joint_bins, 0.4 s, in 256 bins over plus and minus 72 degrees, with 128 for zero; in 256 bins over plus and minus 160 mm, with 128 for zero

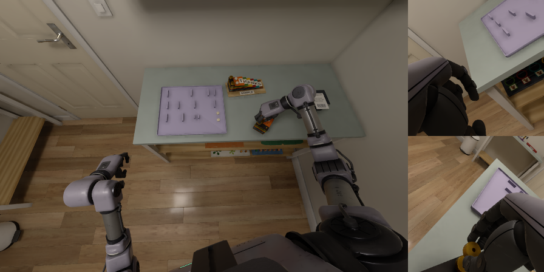R joints 15 44 91 81 -95 -72, 451 -427 118, 1 0 -100, 18 98 0, 17, tips 15 30 124, 22 63 125, 5 62 125, -12 43 56, -28 40 51. L joints -7 17 133 18 -87 5, 409 298 146, 0 0 -100, -99 15 0, 15, tips 15 -25 109, 23 -67 109, 5 -43 74, -11 -40 66, -27 -38 59. Torso joints 557. Base. Head -17 69. Camera 213 -17 784, 34 -11 -93, -29 -96 0

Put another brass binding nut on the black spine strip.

128 133 122 134 120 111 7 128 126 128 129 129 128 128 128 128 128 128 128 128 128 128 128 128 128 128 128 128 40 128 128 128 128 128 128 128 128 128 128 128 128 128 128 128 128 128 128 128 128 128
